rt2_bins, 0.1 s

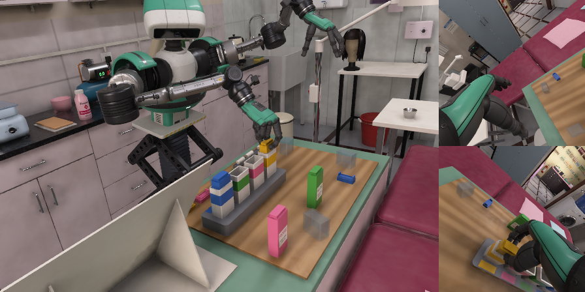R 546 -140 149, 0 0 -100, 100 0 0, 21, tips 15 29 124, 24 65 125, 6 65 125, -10 42 56, -22 42 51. L 584 168 365, 1 -1 -100, -100 0 -1, 96, tips 15 12 123, 21 -106 124, 4 -106 125, -13 -107 122, -28 -104 102. Base. Camera 997 -918 546, -58 71 -40, 79 60 -9

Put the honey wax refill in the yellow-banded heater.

0 128 128 127 128 128 128 239 128 128 128 128 128 128 128 128 128 128 128 128 128 128 128 128 128 128 128 128 128 0 128 128 128 128 128 128 128 128 128 128 128 128 128 128 128 128 128 128
